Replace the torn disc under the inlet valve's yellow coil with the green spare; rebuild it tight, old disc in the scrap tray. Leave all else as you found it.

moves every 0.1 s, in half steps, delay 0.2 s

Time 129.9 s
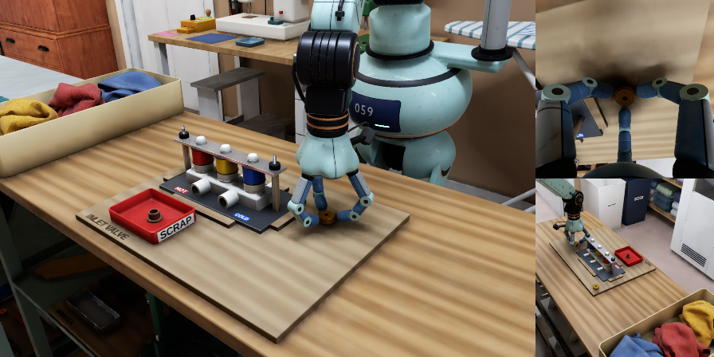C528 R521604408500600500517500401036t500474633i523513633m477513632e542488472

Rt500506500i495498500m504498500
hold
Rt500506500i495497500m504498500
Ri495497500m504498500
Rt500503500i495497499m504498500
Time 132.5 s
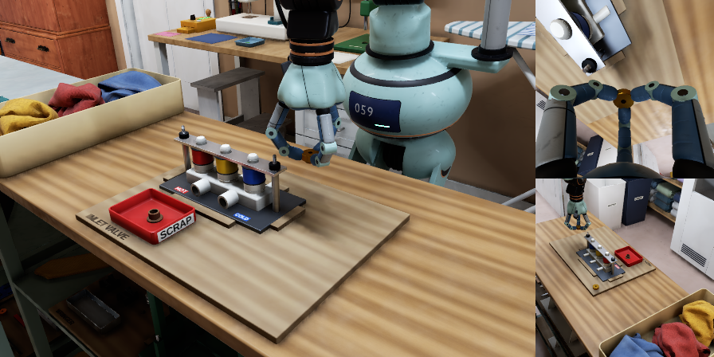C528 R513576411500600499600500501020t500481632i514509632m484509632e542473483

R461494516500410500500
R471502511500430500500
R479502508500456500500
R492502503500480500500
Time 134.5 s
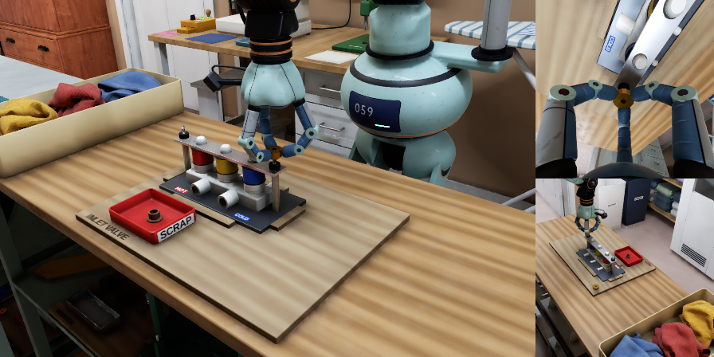C528 R501579415500600500566500575020t500480632i515509632m484509632e537476483

R500500500
Rt500506497i492494494m507496496
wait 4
R500500500500508500500
R500500500500550500500i494494495m506497496
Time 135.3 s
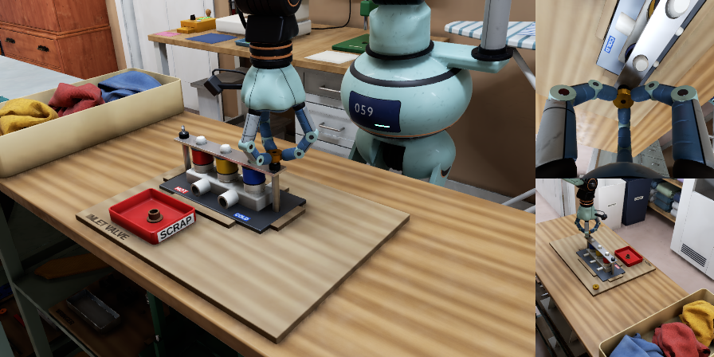C528 R501580415500600500566500575020t500481632i514509632m484509632e536476483

R500500500500594500500
R501500499500616500500i493494495
R501500499500620500500i491494494m507495495
R501500499500620500500t500507496i490493493m508494495
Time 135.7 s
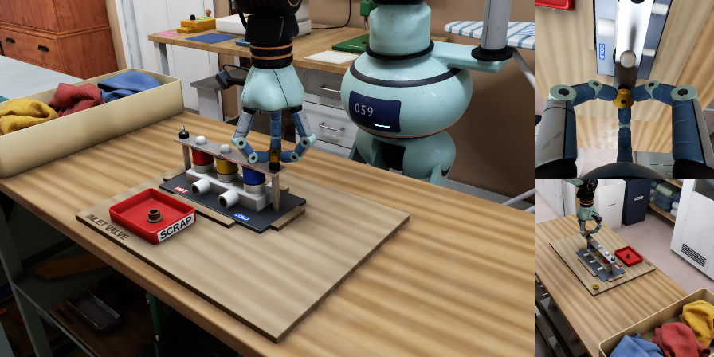C528 R501580415500600500597500526020t500481632i515508632m484509632e537476483

R501500499500620500500t500508496
R499500499500618500500
R499500499500618500500m509494494
R499500499500620500500
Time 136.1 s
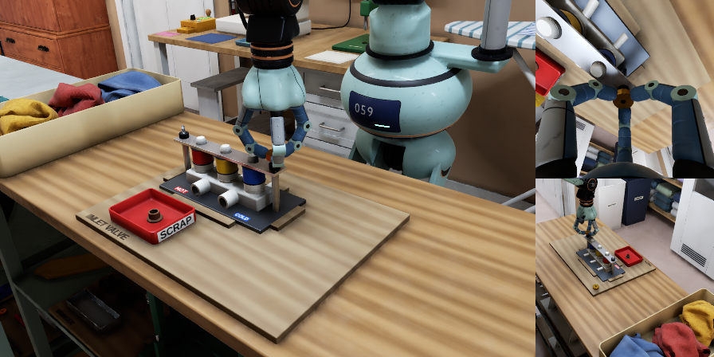C528 R501580414500600500581500441020t500481632i515508632m484509632e537477483

R499500499500618500500
R499500499500618500500
R499500499500620500500
R499500499500620500500
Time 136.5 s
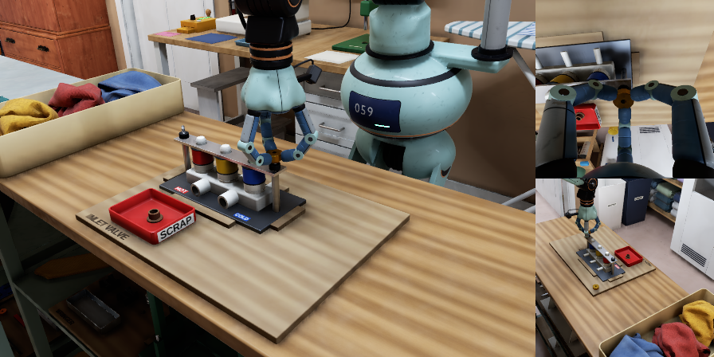C528 R501580414500600501505501400020t500481632i515508632m485509632e536477482

R499500499500618500500
R497500500500620500500
R497500500500620500500
R499500501499620501500
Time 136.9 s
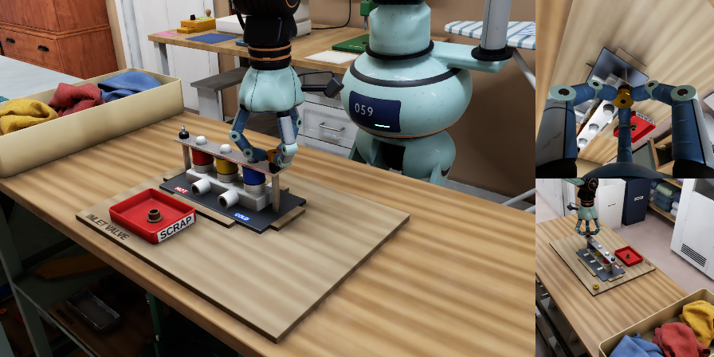C528 R501580414500600501425501433020t500481632i515508632m484509632e536478482

R499500501499618501500
R499500501500620500500
R499500501500620500500
R500500500500620500500
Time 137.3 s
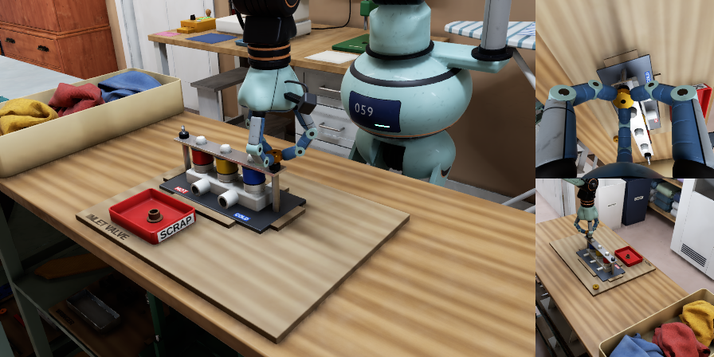C528 R501580414500600500401500516020t500481632i515508632m484509632e536477483

R500500500500618500500
R500500500500620500500
R500500500500620500500
R500500500500620500500
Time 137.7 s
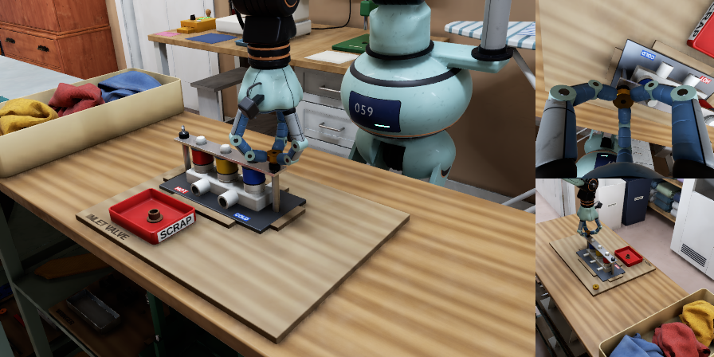C528 R501580415500600500441500581020t500481632i515508632m484509632e536477483

R500500500500612500500t500506497i492496495m506495496
R500500500500570500500t500502499i497498499m502498499
R500500500500528500500t500499500i501500500m499500500
Rt500497500i503501500m498502500
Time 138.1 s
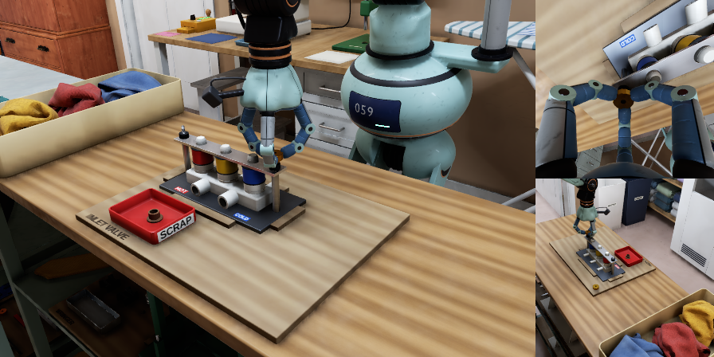C528 R501580415500600499523501597020t500480632i514509632m484509632e536476483

Rt500495500i504502500m496502500
hold
Rt500498500i504502500
R500500500500492500500m499501500
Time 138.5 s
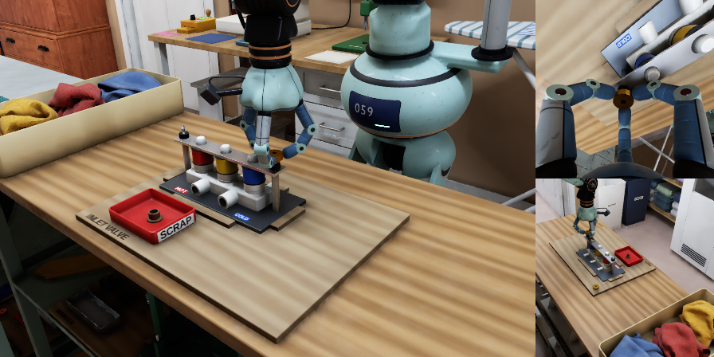C528 R501580415500600499526501597029t500476632i518510632m481511632e536476483

R500500497500450500500m499501500
R500500497500406500500i501501500
R501500499500384500500
R500500500500380500500
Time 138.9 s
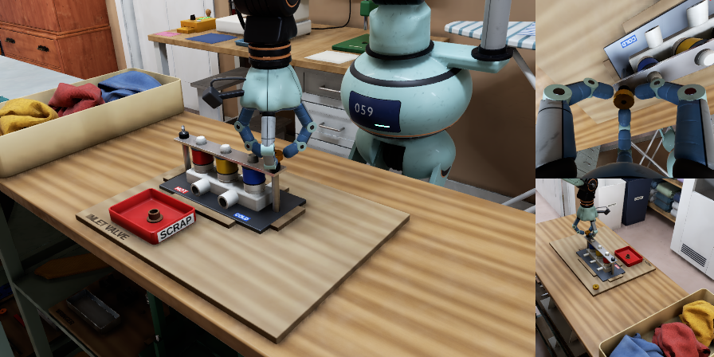C528 R501580415500600499501501600032t500475632i521512632m479512632e536476483

R500500500500380500500
R500500500500380500500
R500500500500380500500
R500500500500378500500
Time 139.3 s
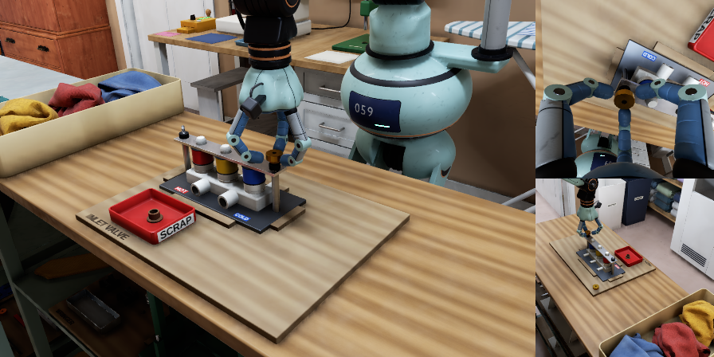C528 R501580414500600500416500555032t500475632i521512632m479512632e536477483

R500500500500380500500
R500500500500380500500
R500500500500380500500
R500500500500380500500
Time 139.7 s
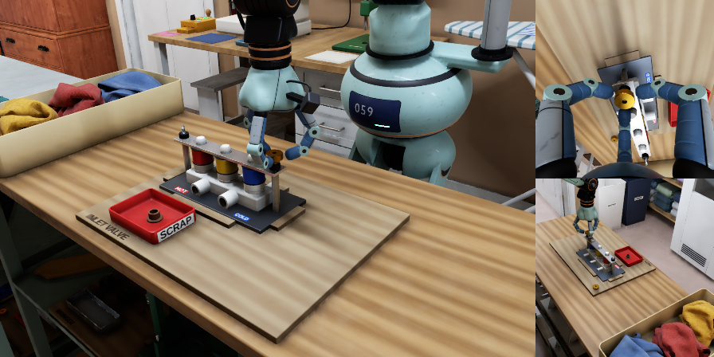C528 R501580414500600500405500468032t500475632i521512632m479512632e536477483

R500500500500380500500
R500500500500380500500
R500500500500382500500
R500500500500380500500
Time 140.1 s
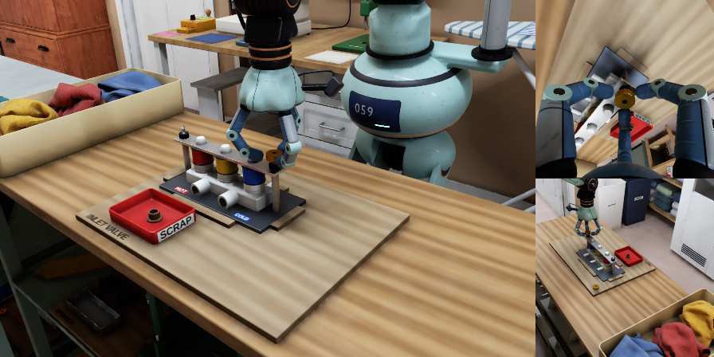C528 R501580414500600500466500406032t500475632i521512632m479512632e536477483

R500500500500378500500
R500500500500380500500
R500500500500380500500
R500500500500380500500
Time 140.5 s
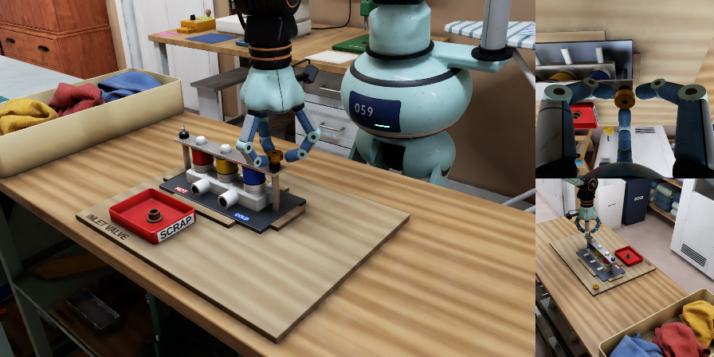C528 R501580414500600500552500415032t500475632i521512632m479512632e536477483

R500500500500380500500
R500500500500380500500
R500500500499380501500
R500500500499380501500
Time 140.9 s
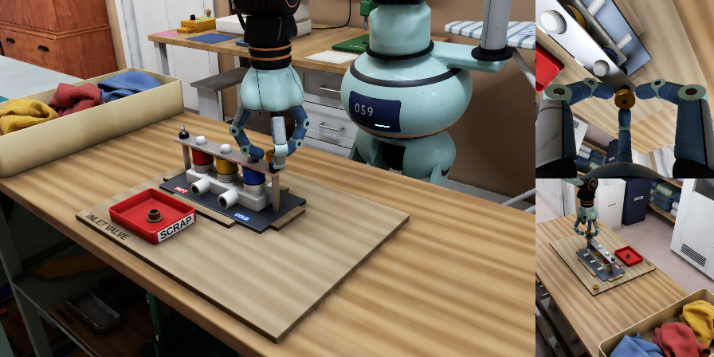C528 R501580414500600500597500477032t500475632i521512632m479512632e536477483

R500500500500382500500
R500500500500388500500t500505500i496497500m504498500
R500500500500432500500
R500500500500478500500t500505500m504498500
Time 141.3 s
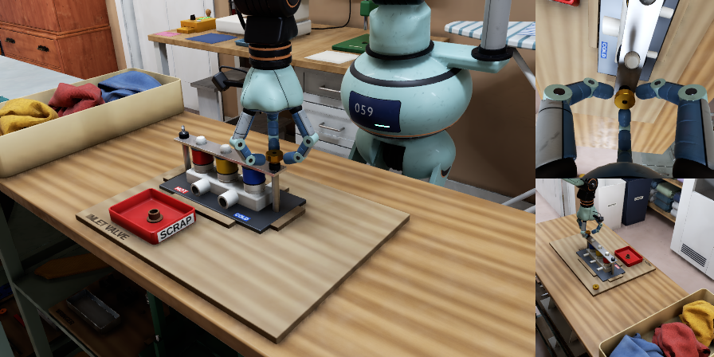C528 R501580414500600500573500569031t500476632i520512632m479512632e536477483

Rt500503500i496498500m504498500
Rt500498500i498499500m504498500
Rt500500499i498499499m502499499
Rt500503497i494497496m505497496
R500500500500508500500m505497496
R500500500500550500500t500503499
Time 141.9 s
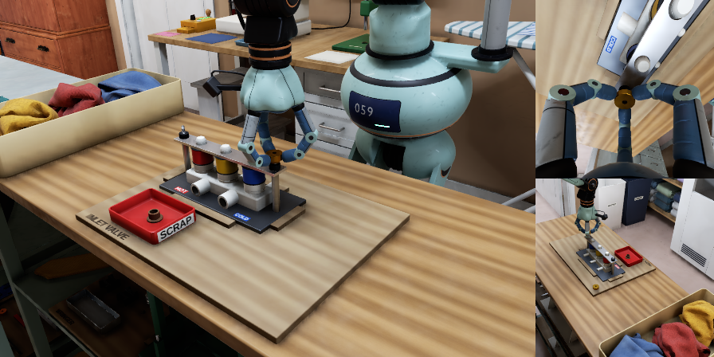C528 R501580414500600500566500576023t500479632i517509633m483510633e536477483

R500498500500594500500t500503499m505497497
R499498499500616500500t500504498i493497496m506496496
R499500499500620500500t500505497i491497495m508495495
R500500500500618500500t500505497i490496494
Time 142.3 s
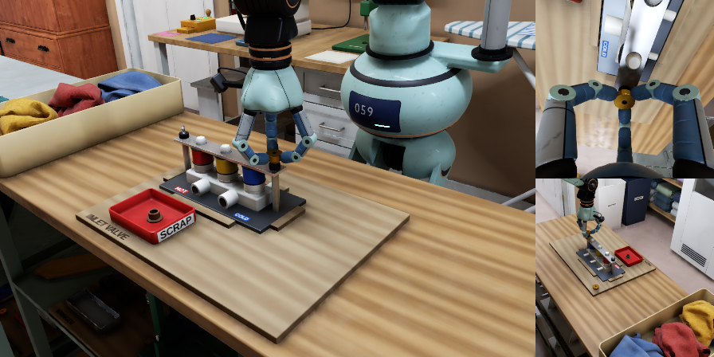C528 R501580415500600500593500537021t500481632i516508632m484509632e536477483

R500498500500618500500t500506497i489495493m509494494
R499498499500620500500
R499500499500620500500
R499500499500620500500t500505497i489496494
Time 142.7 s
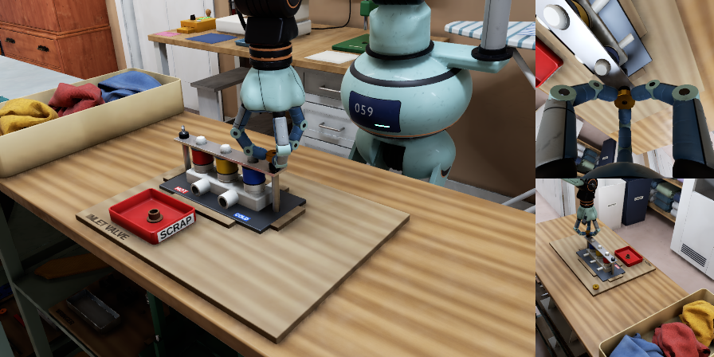C528 R501581415500600500587500451020t500482631i516508632m484509632e536477483

R499498499500620500500
R499498499500620500500
R500500500500622500500
R500500500500620500500
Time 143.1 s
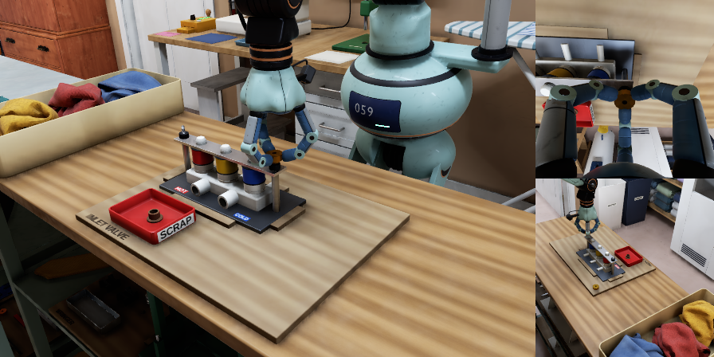C528 R501581414499600500517500401020t500481631i516508632m485509632e536477482

R499500501500618500500
R499500501499620499500
R499500501499620499500
R499498501500620500500
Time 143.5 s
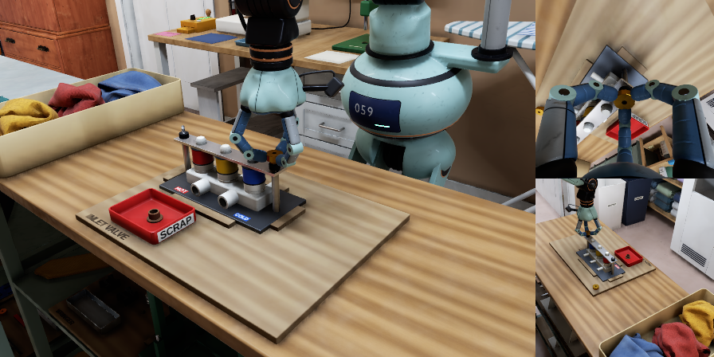C528 R501581414500600500434500425020t500481631i516508632m484509632e536477482

R500500500500618500500
R500500500500620500500i489497494
R499498501500620500500
R500500500500620500500
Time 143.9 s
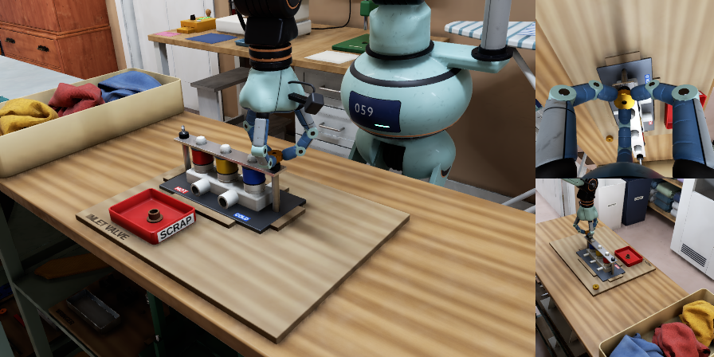C528 R501581414500600500400500505020t500481631i516508632m484509632e536477482

R500500500500620500500
R500500500500620500500
R500500500500620500500
R500500500500618500500
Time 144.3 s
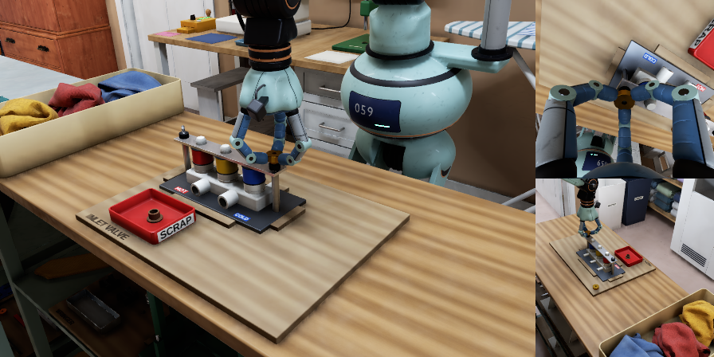C528 R501581414500600500442500581020t500481631i515508632m484509632e536477482

R500500500500610500500t500504498i492498496m507496496
R500500500500572500500t500501500i497499499m503499499
R500500500500528500500t500499500i501500500m499500500
Rt500497500i503501500m498501500
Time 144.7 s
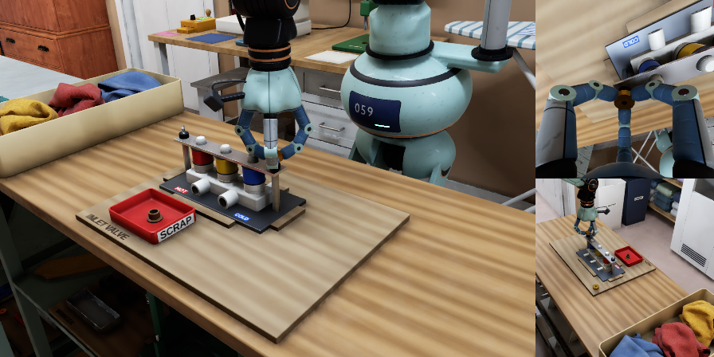C528 R501581414500600500514500599020t500481631i515509632m484509632e536477482

Rt500495500i504502500m496502500
hold
Rt500498500i503502500
R500498500500490500500i502502500
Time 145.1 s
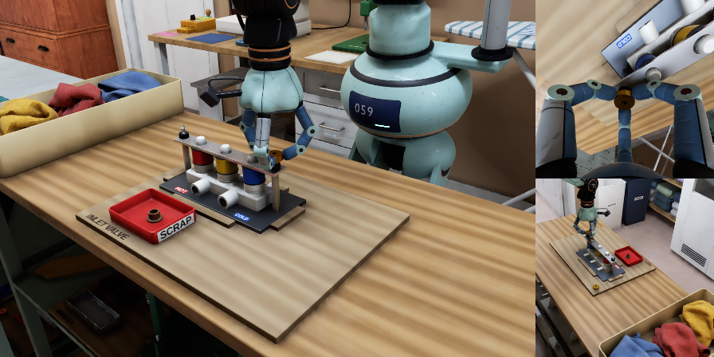C528 R501581414500600500526500597026t500478632i518509632m482510632e536477483

R500498500500450500500t500500501
R500500500500406500500
R500502500500384500500t500499501
R500500500500380500500
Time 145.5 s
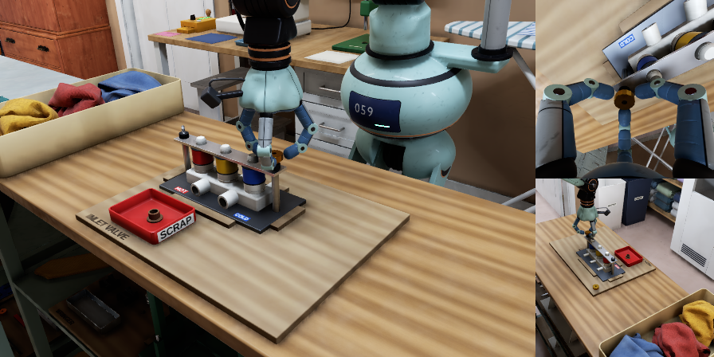C528 R501581414500600500501500600032t500476632i521512632m479512632e536477482

R500500500500380500500
R500500500500380500500
R500500500500380500500
R500500500500380500500
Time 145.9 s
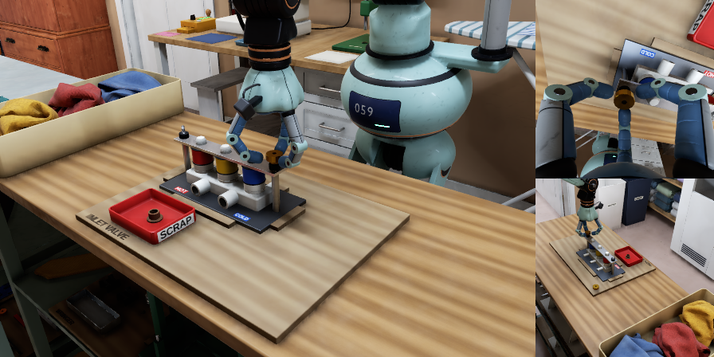C528 R501581414500600500422500563032t500475633i521512632m479512632e536477482

R500500500500380500500
R500500500500382500500
R500500500500380500500
R500500500501380499500
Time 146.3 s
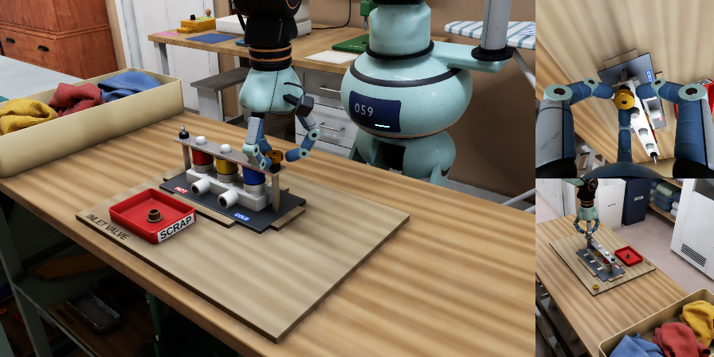C528 R501581414500600500402500479032t500475633i521512632m479512632e536477482

R500500500501382499500
R500500500500380500500
R500500500500380500500
R500500500500378500500
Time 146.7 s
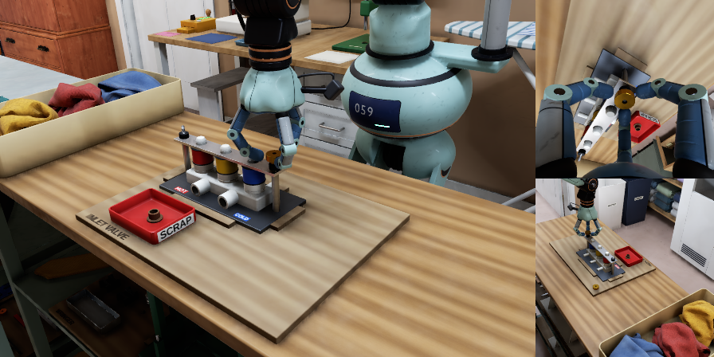C528 R501581414500600500455500411032t500475633i521512632m479512632e536477482

R500500500500380500500
R500500500500380500500
R500500500500380500500
R500500500500382500500
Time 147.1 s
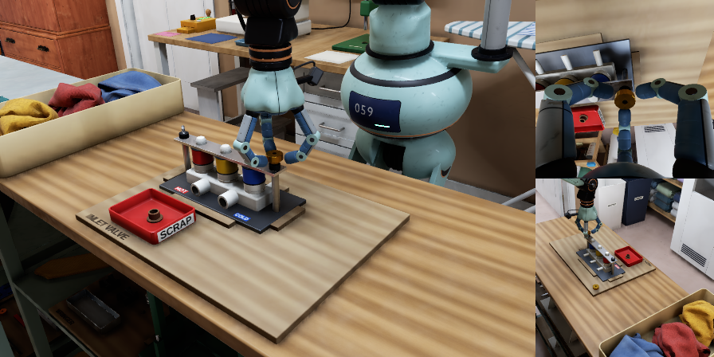C528 R501581414500600500543500410032t500475633i521512632m479512632e536477482

R500500500500382500500
R500500500500380500500
R500500500500378500500
R500500500500380500500
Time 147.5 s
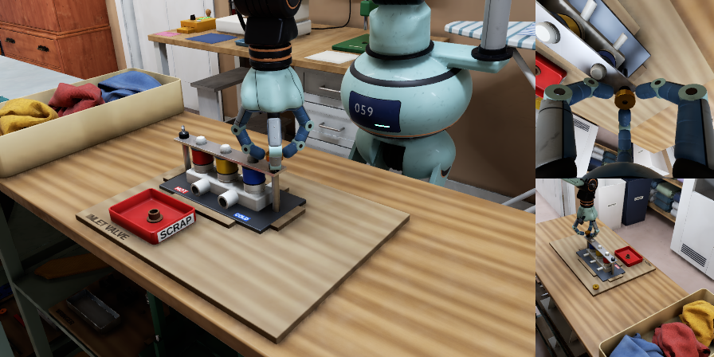C528 R501581414500600500594500465032t500475633i521512632m479512632e536477482

R500500500500380500500
R500500500500388500500t500506500i496498500m504498500
R500500500500430500500
Ri496498500m504498500
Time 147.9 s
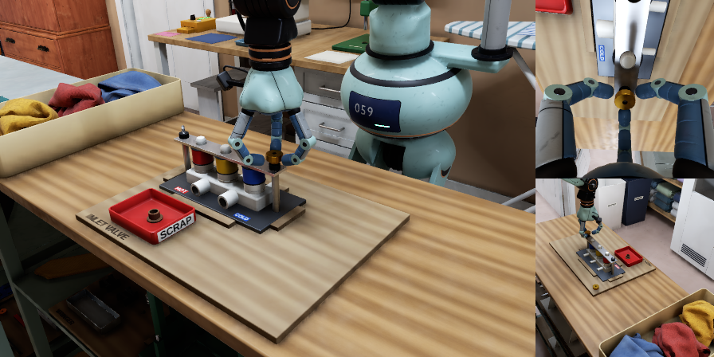C528 R501581414500600500579500561032t500475633i521512632m479512632e536477482

Rt500504500i496498500m504498500
R500500500500500500500t500498500i496498500m500501500
Rt500499499i499500499m501499499
Rt500502498i496498497m505497497
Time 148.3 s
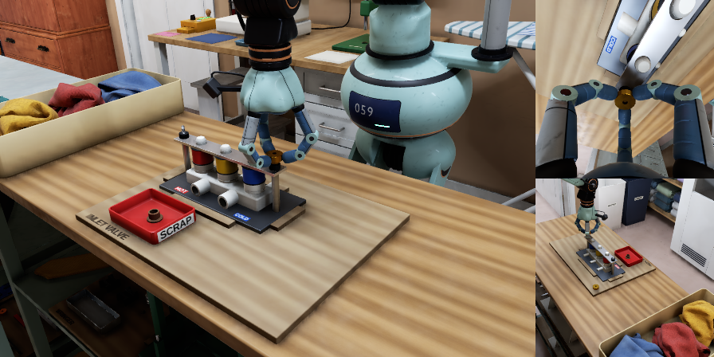C528 R501581414500600500565500576024t500480633i517510633m482510633e536477482

R500500500500508500500t500505497i494497496m507496496
R500500500500550500500t500503498i496497497m506497497
R500500500499594501500t500503498i495497497m506497497
R500500500499616501500t500504498i493497496m507496496
R500498500500620500500i492497495m507495495
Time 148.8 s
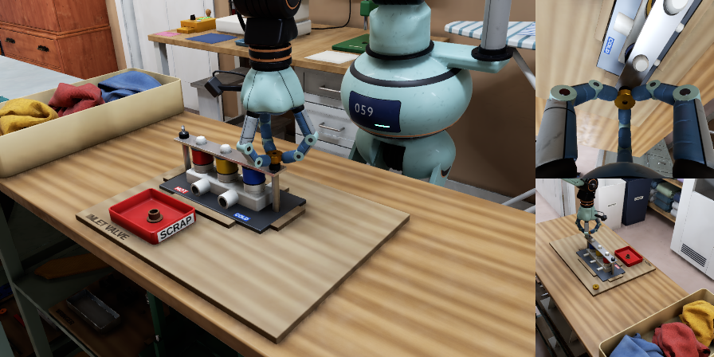C528 R501581414500600500582500557022t500481632i517509632m484510632e536477482

R500500500500620500500t500506497i491496495m508495495
R500500500500620500500t500506496i490496494m509494494
R500498500500620500500t500507496m510494494
R500498500500618500500
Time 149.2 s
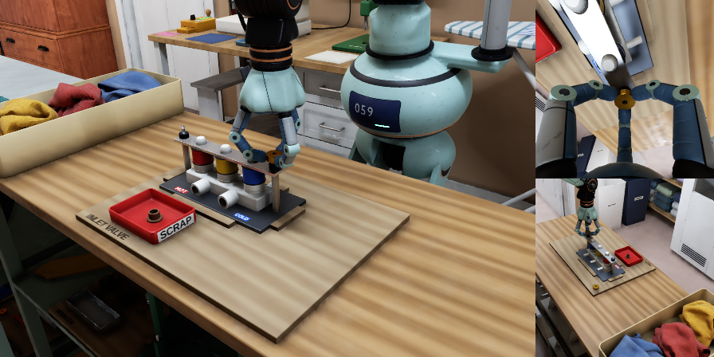C528 R501581414499600500596501472021t500481632i516508632m484509632e536477482

R500498500500618500500
R500500500500620500500
R500500500500620500500
R500498500500620500500
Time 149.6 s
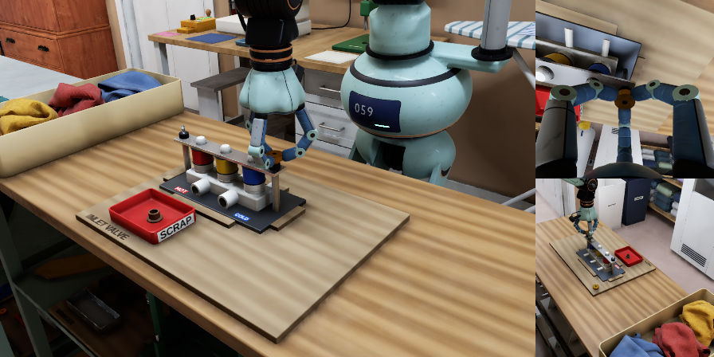C528 R501581414499600500549501413020t500482632i516509632m484509632e536477482

R500500500499620499500
R500500500500620500500
R500498500500618500500
R500500500500620500500
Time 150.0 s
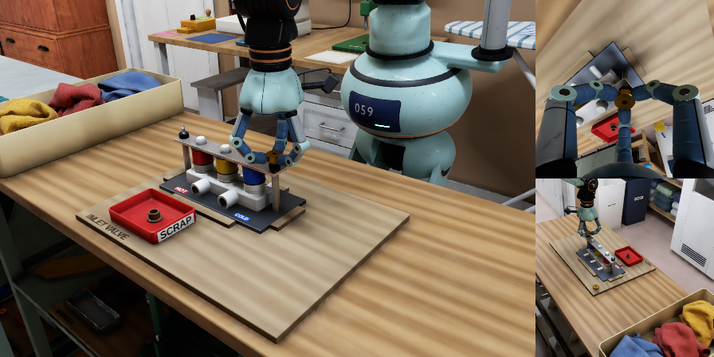C528 R501581414500600500452500412020t500482632i516509632m484509632e536477482

R500500500500620500500
R500500500500620500500
R500500500500620500500
R499498499500620500500
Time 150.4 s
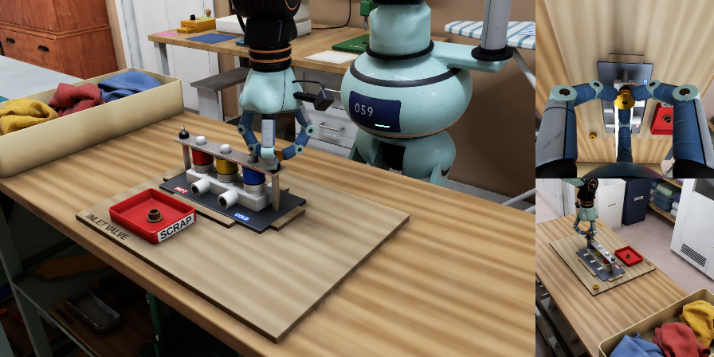C528 R501581415500600500401500483020t500482632i516509632m484509632e536477482

R499500499500620500500
R499500499500620500500
R500500500500620500500
R500500500500620500500
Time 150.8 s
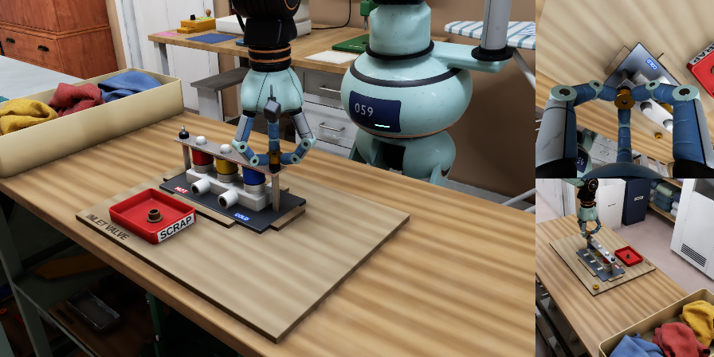C528 R501581414501600500418500557020t500482632i516509632m484508632e536477482

R499500499501620501500
R499500499501612501500t500505497i492497495m508496495
R500500500500572500500t500502499i497499499m503499499
R499498501500526500500t500499500i501500500m499500500
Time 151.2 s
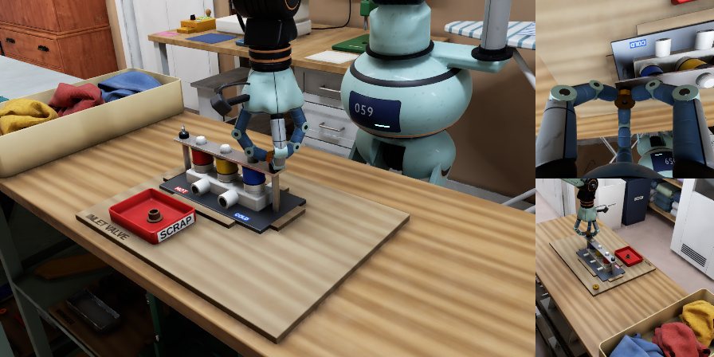C528 R501581414500600500504500600020t500482632i516509632m484509632e536477482

Rt500496500i503501500m497501500
R500500500500500500500t500495500i504502500m496502500
hold
Rt500498500
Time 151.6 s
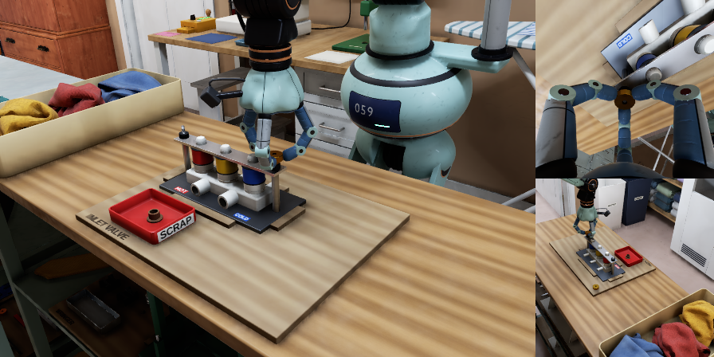C528 R501581414500600500526500597025t500479632i518509632m482510633e536477482

R500500500500492500500i501501500m499501500
R500500500500450500500i501501500
R500500500500406500500
R500500500500384500500
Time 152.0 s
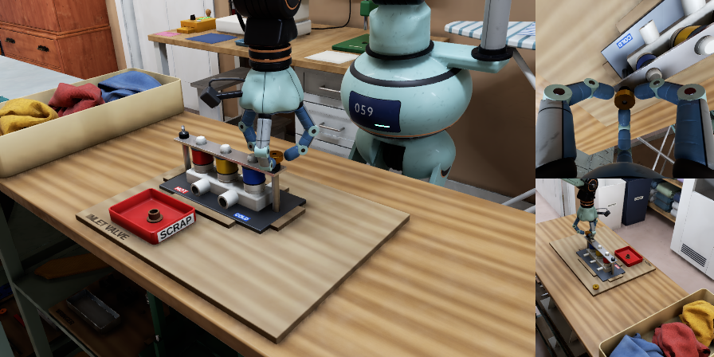C528 R501581414500600500523500597031t500476632i520511632m479511633e536477482

R500500500500380500500
R500500500500380500500t500499501
R500500500500382500500
R500500500500380500500
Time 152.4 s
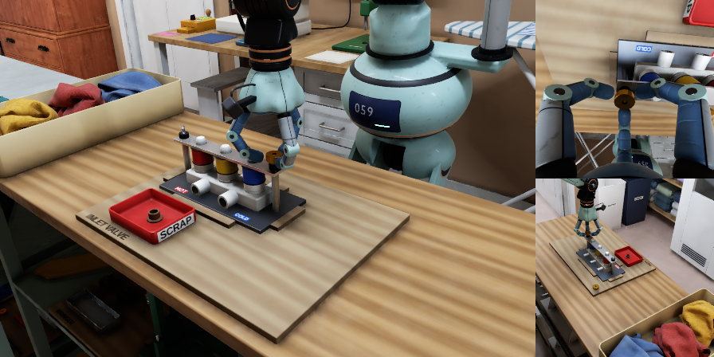C528 R501581414500600500438500579032t500476632i521512632m479512633e536477482

R500500500500380500500
R500500500500382500500
R500500500500380500500
R500500500501380499500
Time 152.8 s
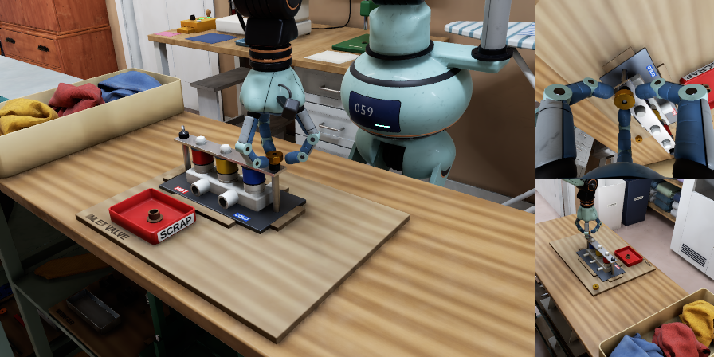C528 R501581414500600500400500502032t500475633i521512632m479512633e536477482

R500500500501380499500
R500500500500380500500
R500500500500380500500
R500500500500378500500
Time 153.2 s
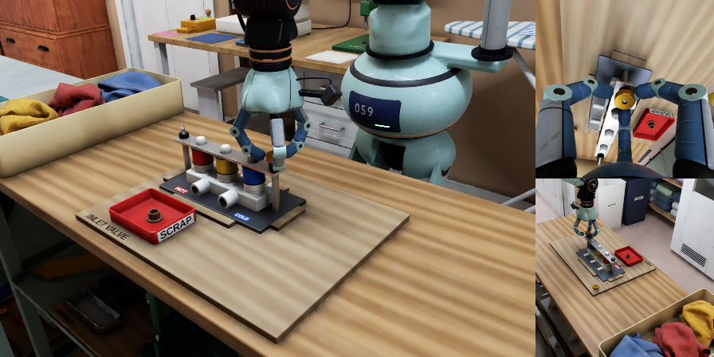C528 R501581414500600500436500423032t500475633i521512632m479512633e536477482

R500500500500380500500
R500500500500382500500
R500500500500380500500
R500500500500380500500
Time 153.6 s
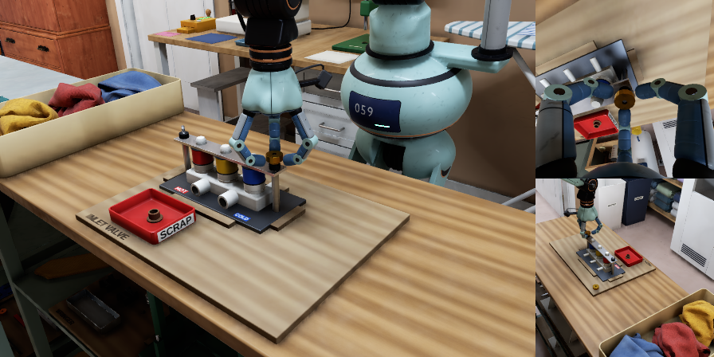C528 R501581414500600500521500402032t500475633i521512632m479512633e536477482

R500500500500380500500
R500500500500378500500
R500500500500378500500
R500500500500380500500
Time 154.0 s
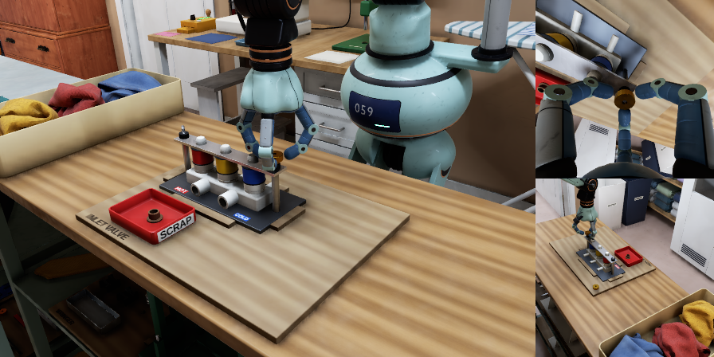C528 R501581414500600500590500456032t500475633i521512632m479512633e536477482

R500500500500382500500
R500500500500382500500
R500500500500390500500t500506500i496498501m505498500
R500500500499430501500
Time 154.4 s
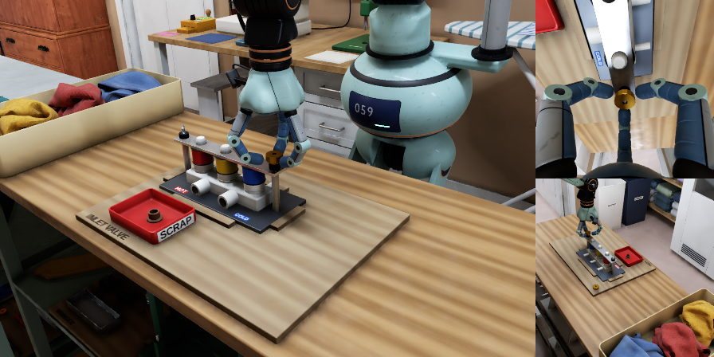C528 R501581414500600500595500533032t500475633i521512632m479512633e536477482

R500500500499474501500i496498500
R500500500500496500500t500504500i495497500m504497500
Rt500499499i498499499m501499499
Rt500502498i495497497m505497497
